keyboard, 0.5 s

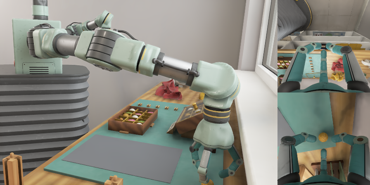R 188 337 569, 0 100 0, 47 0 -88, 44, tips 0 -30 133, 26 15 132, -26 15 133. L -194 153 1538, 0 100 0, -22 0 98, 15, tips 0 15 147, 14 -8 147, -13 -8 147. Base. Camera 384, 1 22 97, 100 -4 0

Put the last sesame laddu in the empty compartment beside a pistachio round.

R> f16
